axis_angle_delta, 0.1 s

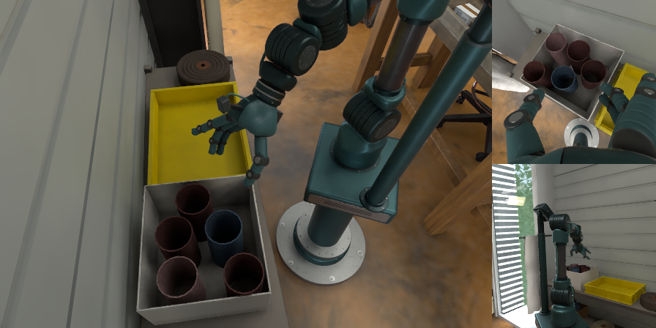R 318 407 306, 29 57 -77, 83 -55 -10, 94, tips 0 -60 145, 35 101 131, 12 52 146, -12 52 146, -35 101 131. Camera 167 773 853, 18 -55 -82, -95 -31 0

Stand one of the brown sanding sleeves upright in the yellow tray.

position: 2.6 1.2 -1.9; rotation: -0.52 0.02 0.85 9.6; gripper: 9.1; thumb: 0.0 0.4 -0.1; index: 0.0 0.2 -0.2; middle: 0.0 0.1 0.0; ring: 0.0 0.1 0.0; little: 0.0 0.2 -0.2
